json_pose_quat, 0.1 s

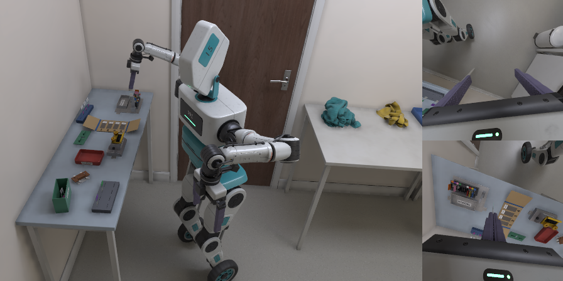R 186 -637 212, 19 -8 -98, 37 93 0, 0. L 351 489 314, 0 0 -100, 0 100 0, 128. Base. Camera 837 1172 1262, -46 -66 -60, -85 52 7
{"right": {"position": [0.186, -0.637, 0.212], "rotation": [0.103, 0.188, 0.976, -0.020], "gripper": 0.000}, "left": {"position": [0.351, 0.489, 0.314], "rotation": [0.000, 0.000, 1.000, 0.000], "gripper": 0.128}, "base": [0.000, 0.000, 0.000]}

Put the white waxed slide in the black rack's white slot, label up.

{"right": {"position": [0.158, -0.684, 0.209], "rotation": [0.102, 0.243, 0.964, -0.031]}, "left": {"position": [0.351, 0.489, 0.313]}}
